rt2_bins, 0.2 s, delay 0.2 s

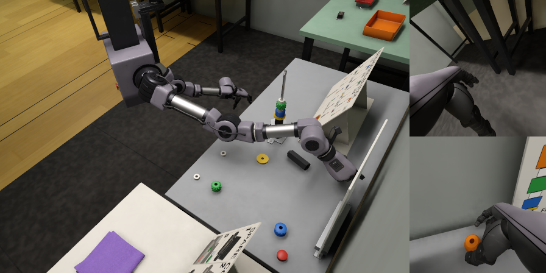R 606 -791 765, 64 9 -77, 3 -100 -8, 38, tips 15 10 125, 24 82 126, 5 43 74, -11 40 66, -27 37 59. L 613 111 370, 0 0 -100, -100 0 0, 96, tips 15 12 123, 26 -105 124, 5 -106 125, -16 -106 122, -40 -102 103. Base. Camera -69 -1239 1705, 19 66 -73, 93 -37 -8

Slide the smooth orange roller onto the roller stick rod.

0 129 128 120 128 128 128 170 128 128 128 128 125 128 128 128 128 128 128 128 128 128 128 128 128 128 128 128 128 0 128 128 128 128 128 128 128 128 128 128 128 128 128 128 128 128 128 128
